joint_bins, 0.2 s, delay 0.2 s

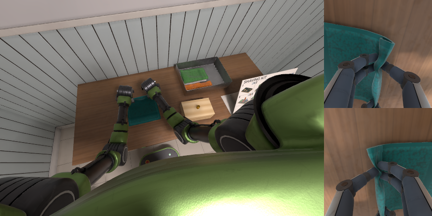R joints -18 13 86 -14 -60 -159, 597 -73 54, 1 0 -100, -100 0 -1, 0, tips 0 -7 142, 12 8 145, -12 8 145. L joints -19 13 86 -14 -61 -159, 595 71 53, 1 0 -100, 100 0 1, 0, tips 0 8 143, 12 -7 145, -12 -7 145. Torso joints 726. Base. Camera 93 -19 859, 41 -13 -90, -31 -95 0

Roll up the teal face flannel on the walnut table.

128 128 128 128 128 128 0 128 128 128 128 128 128 128 128 128 128 128 127 128 128 128 0 128 128 128 128 128 128 128 128 128 128 128 128 128
